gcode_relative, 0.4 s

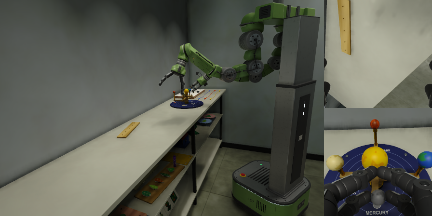R 604 232 144, 68 39 -62, 50 -87 0, 0, tips 19 -7 146, 18 6 146, -18 15 147, -18 -16 147. L 294 676 245, 4 49 -87, -54 -72 -43, 126, tips 18 74 147, 18 -74 147, -18 -74 147, -18 74 147. Base. Camera -691 1371 437, 82 -51 -25, -54 -84 -7

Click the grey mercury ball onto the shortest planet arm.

T1 G91 G1 X6.9 Y9.5 Z-5.3 A0.0 B-0.2 C-0.3 S0.0
T2 G91 G1 X-0.4 Y-0.4 Z0.4
